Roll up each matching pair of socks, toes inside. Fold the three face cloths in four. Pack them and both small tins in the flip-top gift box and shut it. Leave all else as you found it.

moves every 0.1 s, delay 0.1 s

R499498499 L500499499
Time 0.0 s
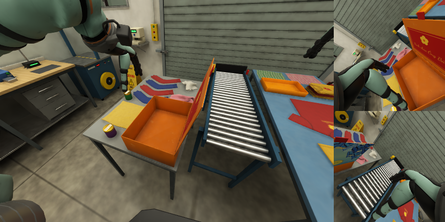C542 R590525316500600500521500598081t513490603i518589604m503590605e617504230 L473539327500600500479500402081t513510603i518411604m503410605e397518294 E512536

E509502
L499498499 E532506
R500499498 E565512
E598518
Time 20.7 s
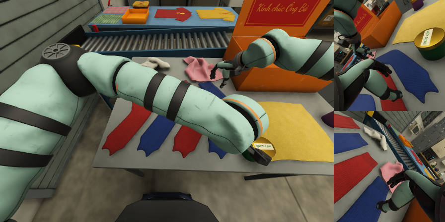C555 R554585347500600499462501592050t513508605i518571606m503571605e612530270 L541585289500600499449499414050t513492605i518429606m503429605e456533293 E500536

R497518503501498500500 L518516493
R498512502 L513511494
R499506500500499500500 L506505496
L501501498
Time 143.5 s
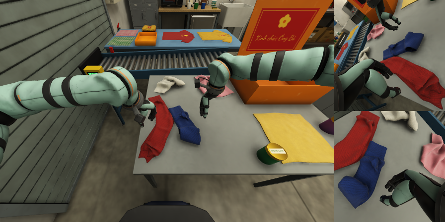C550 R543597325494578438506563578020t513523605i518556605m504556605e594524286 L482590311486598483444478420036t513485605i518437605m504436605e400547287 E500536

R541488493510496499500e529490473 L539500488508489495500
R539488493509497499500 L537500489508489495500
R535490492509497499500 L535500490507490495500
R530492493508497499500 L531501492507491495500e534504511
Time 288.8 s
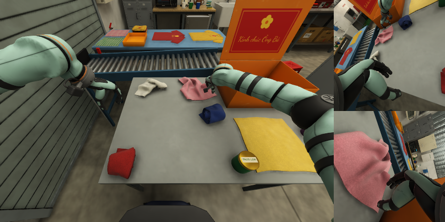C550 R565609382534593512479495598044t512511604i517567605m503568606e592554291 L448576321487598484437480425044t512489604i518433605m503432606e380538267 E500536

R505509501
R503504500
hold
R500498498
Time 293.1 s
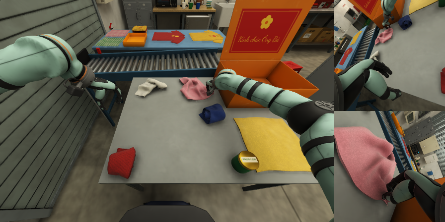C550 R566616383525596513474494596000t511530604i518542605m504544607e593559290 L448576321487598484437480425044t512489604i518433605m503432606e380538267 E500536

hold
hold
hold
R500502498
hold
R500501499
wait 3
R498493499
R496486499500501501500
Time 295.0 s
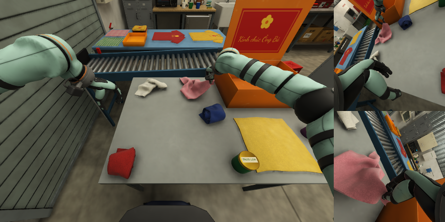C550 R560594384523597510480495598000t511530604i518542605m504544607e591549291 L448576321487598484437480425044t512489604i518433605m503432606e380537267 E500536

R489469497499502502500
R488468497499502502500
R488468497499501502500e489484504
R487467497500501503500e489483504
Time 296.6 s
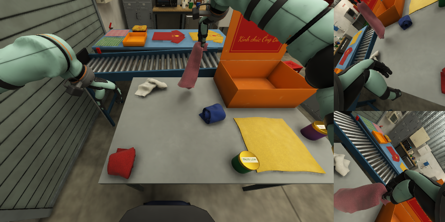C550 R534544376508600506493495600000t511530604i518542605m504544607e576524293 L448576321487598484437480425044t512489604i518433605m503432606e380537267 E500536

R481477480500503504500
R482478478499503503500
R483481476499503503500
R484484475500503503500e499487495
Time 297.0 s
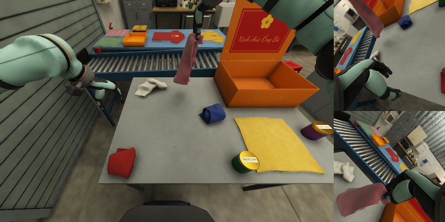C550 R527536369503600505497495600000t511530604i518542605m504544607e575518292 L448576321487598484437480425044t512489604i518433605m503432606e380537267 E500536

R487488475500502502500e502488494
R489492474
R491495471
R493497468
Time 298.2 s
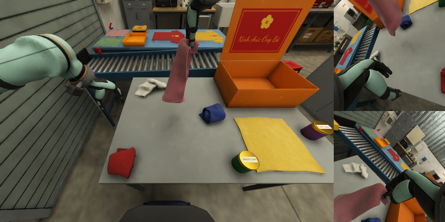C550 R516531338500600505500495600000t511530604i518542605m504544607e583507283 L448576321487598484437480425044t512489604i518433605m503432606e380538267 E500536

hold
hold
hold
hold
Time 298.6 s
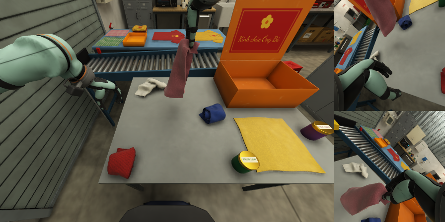C550 R516531338500600505500495600000t511530604i518542605m504544607e583507283 L448576321487598484437480425044t512489604i518433605m503432606e380537267 E500536

R501498498
hold
hold
hold
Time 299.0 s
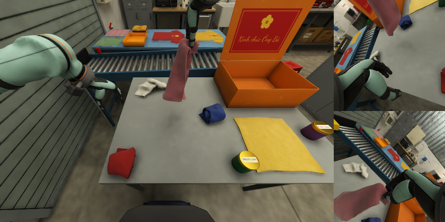C550 R516530338500600505500495600000t511530604i518542605m504544607e583507283 L448576321487598484437480425044t512489604i518433605m503432606e380537267 E500536

hold
hold
hold
hold
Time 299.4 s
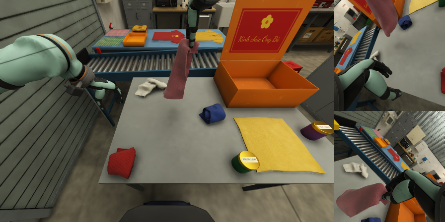C550 R516530338500600505500495600000t511530604i518542605m504544607e583507283 L448576321487598484437480425044t512489604i518433605m503432606e380537267 E500536

hold
hold
hold
hold
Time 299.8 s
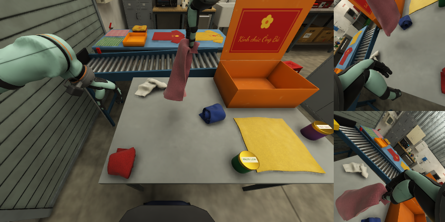C550 R516530338500600505500495600000t511530604i518542605m504544607e583507283 L448576321487598484437480425044t512489604i518433605m503432606e380538267 E500536

hold
hold
hold
hold
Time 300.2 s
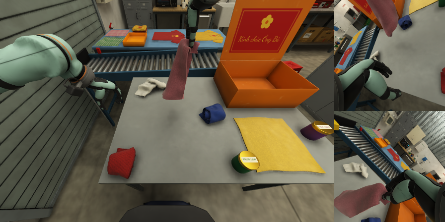C550 R516530338500600505500495600000t511530604i518542605m504544607e583507283 L448576321487598484437480425044t512489604i518433605m503432606e380538267 E500536

hold
hold
hold
hold
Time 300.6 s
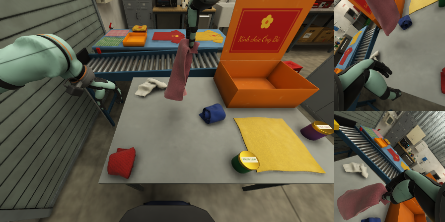C550 R516530338500600505500495600000t511530604i518542605m504544607e583507283 L448576321487598484437480425044t512489604i518433605m503432606e380538267 E500536

hold
hold
hold
hold
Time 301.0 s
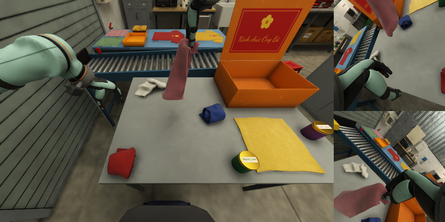C550 R516530338500600505500495600000t511530604i518542605m504544607e583507283 L448576321487598484437480425044t512489604i518433605m503432606e380538267 E500536

hold
hold
hold
hold
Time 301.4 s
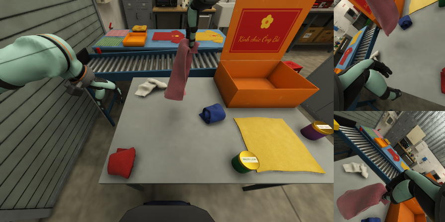C550 R516530338500600505500495600000t511530604i518542605m504544607e583507283 L448576321487598484437480425044t512489604i518433605m503432606e380538267 E500536

hold
hold
hold
hold
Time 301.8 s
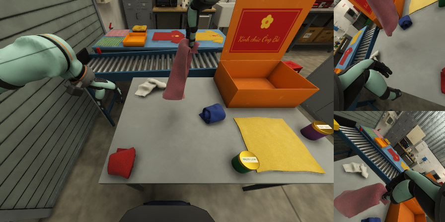C550 R516530338500600505500495600000t511530604i518542605m504544607e583507283 L448576321487598484437480425044t512489604i518433605m503432606e380538267 E500536

hold
hold
hold
hold
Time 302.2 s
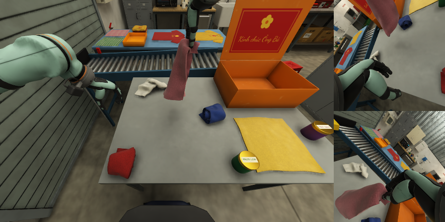C550 R516530338500600505500495600000t511530604i518542605m504544607e583507283 L448576321487598484437480425044t512489604i518433605m503432606e380538267 E500536

hold
L503498499499498497500t500498500i500501500m500502499
L505498499498496494500m500501499
L505498499497494492500t501488499i500507500m500504499
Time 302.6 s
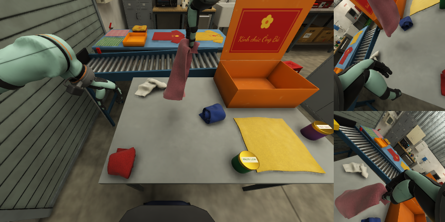C550 R516530338500600505500495600000t511530604i518542605m504544607e583507283 L449576321491598483438481424042t512488604i518433605m503433605e380538267 E500536

L506498499496493491500t500498500i500502500m500502500
L507499499496493490500t500494499i500504499m500502500
L507499499496492490500t501482496i500512498m500507499
L508499499496491489500t500500501i500501500m500500501
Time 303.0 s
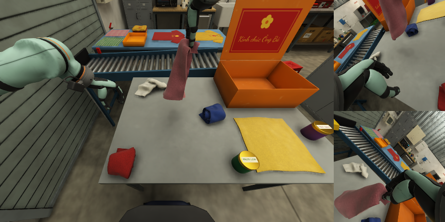C550 R516530338500600505500495600000t511530604i518542605m504544607e583507283 L451576321504597478443484419033t513483604i518437605m503436605e379539266 E500536

L508499499495491488500t500506501i500497501m500500501
L508498499495492488500
L509498499496492487500
L509499499496492487500i500499500
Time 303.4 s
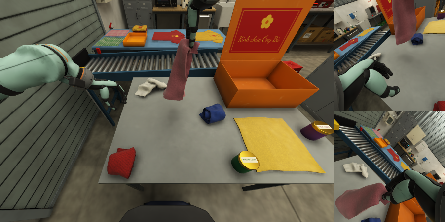C550 R516530338500600505500495600000t511530604i518542605m504544607e583507283 L456576321527592472453487413032t513482604i518438605m503437605e377541264 E500536

L508500499496492488500t500501500
L508499499497493488500
L509499499498493489500
L509500498498494489500
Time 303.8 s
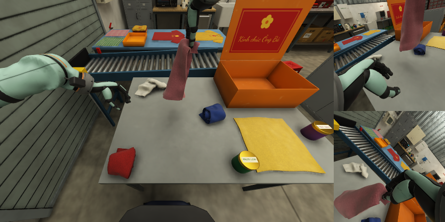C550 R516530338500600505500495600000t511530604i518542605m504544607e583507283 L459576321545585471460490409033t513483604i518438605m503437605e376543262 E500536

L509500498498494488500
L509500499498494487500
L509500499499493487500
L510501498499493487500
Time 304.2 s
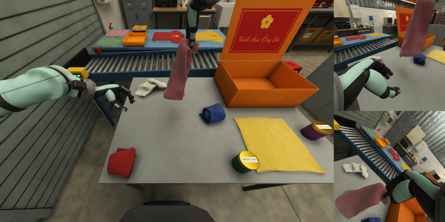C550 R516530338500600505500495600000t511530604i518542605m504544607e583507283 L464577321564573474469494405033t513484604i518438605m503437605e374546260 E500536

L510501498499493487500
L510501498499493487500
L510501498499493487500
L510501498499493488500
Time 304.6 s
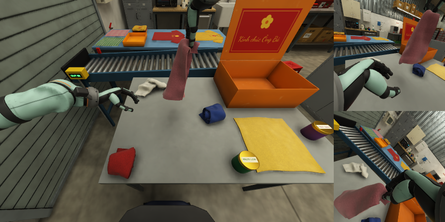C550 R516530338500600505500495600000t511530604i518542605m504544607e583507283 L468577321578560480477498403033t513484604i518438605m503437605e373549257 E500536

L510501498500493489500
L508501498500494490500
L508500498499495491500
L507500498499496493500
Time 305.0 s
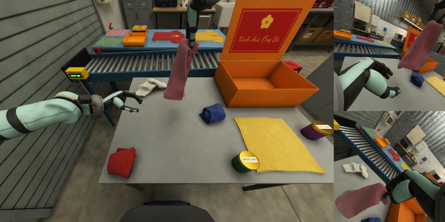C550 R516530338500600505500495600000t511530604i518542605m504544607e583507283 L473578321589544489488500401033t513484604i518438605m503437605e373553257 E500536

L505500498500497495500
L503499498500498497500
L502499499
hold
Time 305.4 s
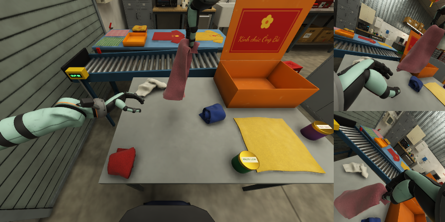C550 R516530338500600505500495600000t511530604i518542605m504544607e583507283 L474578320592538492491500400033t513484604i518438605m503437605e373558256 E500536

hold
hold
hold
L502498498
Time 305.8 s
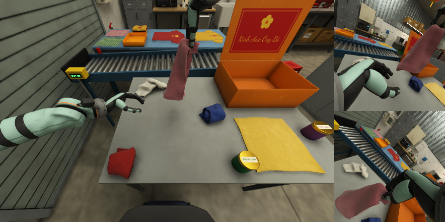C550 R516530338500600505500495600000t511530604i518542605m504544607e583507283 L474578321592538492491500400033t513484604i518438605m503437605e373559256 E500536

hold
hold
hold
hold
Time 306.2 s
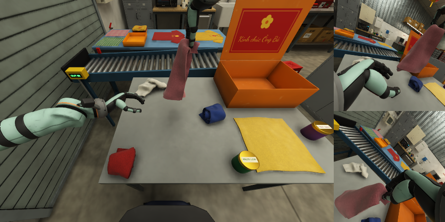C550 R516530338500600505500495600000t511530604i518542605m504544607e583507283 L475578320592538492491500400033t513484604i518438605m503437605e373559256 E500536

hold
R495499497 L497497499501501504500
R488499495 L491495499501502508500
R483499493 L487494500501503511500e498468499
R481500492 L485493500501503512500e499471498
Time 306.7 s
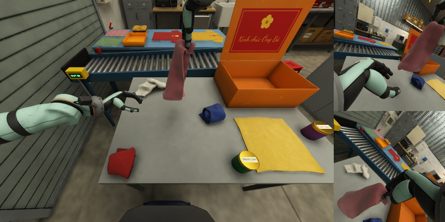C550 R512531337500600505500495600000t511530604i518542605m504544607e581506284 L471577321589545491489500401033t513484604i518438605m503437605e373554256 E500536

R479500492 L483493500501503514500
R477501492 L482493500501504515500
R476500492 L481492501501505516500
R476500491 L481493501501504517500
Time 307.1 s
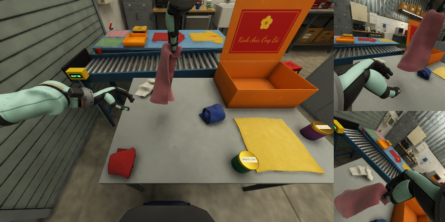C550 R502532334500600505500495600000t511530604i518542605m504544607e574504285 L463576321577563487484499401033t513484604i518438605m503437605e372543254 E500536

R476500491 L481492500501504516500
R476501491 L480492499501505515500
R476501492 L479493499501505515500
R477501492 L479493500502504514500
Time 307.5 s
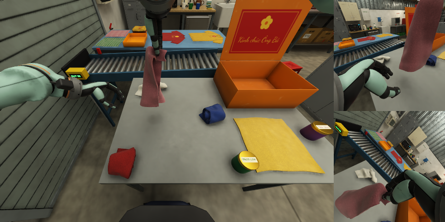C550 R491533331500600505500495600000t511530604i518542605m504544607e564502286 L453574322559579483478496403033t513484604i518438605m503437605e372538252 E500536

R477502493 L478493500502504513500
R476503493 L476493499502505512500
R475504493 L474494498502505512500
R474505493 L472493498502506512500
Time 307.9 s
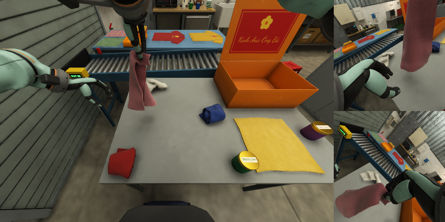C550 R480535328500600505500495600000t511530604i518542605m504544607e554502285 L442572322541589482472494404033t513484604i518438605m503437605e371535249 E500536

R474506493 L471493498502507511500
R475507493 L471494498502507510500
R478508493 L474494498502507510500
R482509494 L477495498502506510500
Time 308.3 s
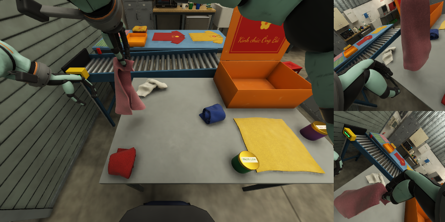C550 R470538326500600505500495600000t511530604i518542605m504544607e543503285 L430570321527595482465492407033t513484604i518438605m503437605e371532245 E500536

R488511496 L482496497502506509500
R493512498 L487497497502506508500
R498515498 L492498498502506507500
R502520499 L495498498501506506500
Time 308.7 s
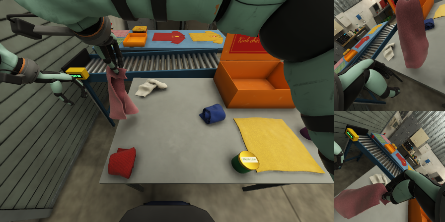C550 R463543325500600505500495600000t511530604i518542605m504544607e537505285 L421569321512598483457490410033t513484604i518438605m503437605e371530243 E500536

R506526500 L497499497501506506500
R507529501e505517511 L498500496501505505500
R508529501e506520512 L499501496501504504500
R509527501e507517510 L500501497500504504500
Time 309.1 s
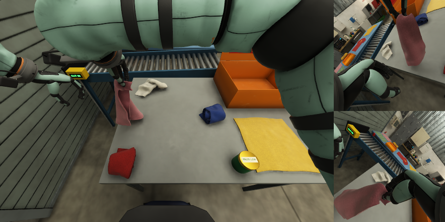C550 R464555325500600505500495600000t511530604i518542605m504544607e539510288 L418570320503599484450488414033t513484604i518438605m503437605e370530243 E500536

R512525502 L501501498500504504500
R515523502 L503501498501503503500
R518522503 L505501497501502503500
R521521503 L505502496500502503500
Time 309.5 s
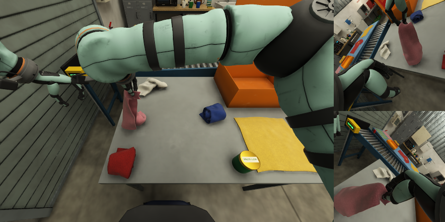C550 R470567326500600505500495600000t511530604i518542605m504544607e544515291 L418570319496599485446485417033t513484604i518438605m503437605e371530243 E500536

R524521503 L505502497500502502500
R524520504 L506502498500502502500
R523518504 L506502498500501502500
R521516503 L505502498500501502500
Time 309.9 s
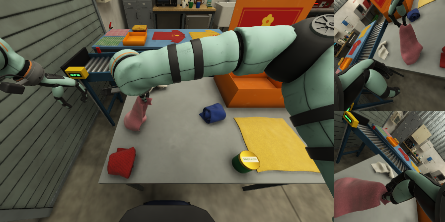C550 R480577328500600505500495600000t511530604i518542605m504544607e553520294 L420572318492599485444483419033t513484604i518438605m503437605e371531244 E500536

R518512502 L504502498
R513508501 L504501498501501501500
R507504500
R503500499
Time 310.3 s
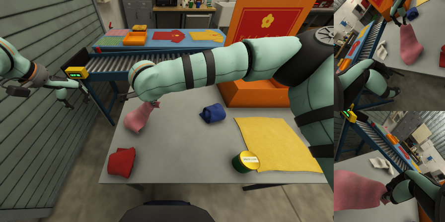C550 R486582329500600505500495600000t511530604i518542605m504544607e559523296 L421573318490599486444483419033t513484604i518438605m503437605e371531245 E500536

hold
hold
hold
R507503501 L503499498500499500500
R513507502 L505500497
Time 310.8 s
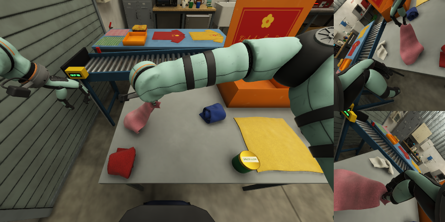C550 R487583330500600505500495600000t511530604i518542605m504544607e560523296 L422573318490599486444483419033t513484604i518438605m503437605e371531245 E500536

R518510502 L507501497500499500500
R520512502 L507501497500498500500
R522513504 L507501497500497500500
R523514504 L508502497500497500500
